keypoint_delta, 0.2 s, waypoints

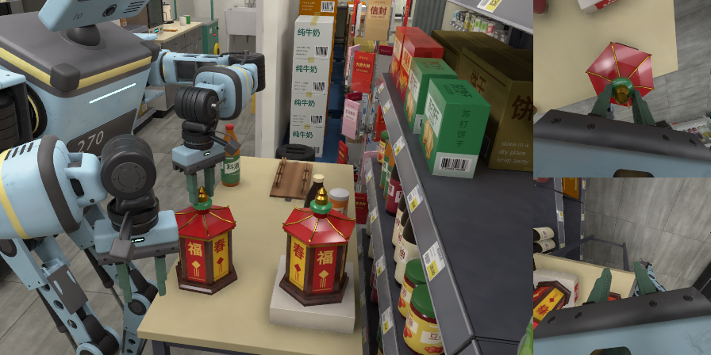R -178 460 534, 0 100 0, -95 0 -31, 39. L -136 478 874, 0 100 0, -66 0 -75, 35. Base. Camera 701, 1 44 90, 100 -2 0

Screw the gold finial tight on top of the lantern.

R500500500 L500500500522500488478500512 B500500500
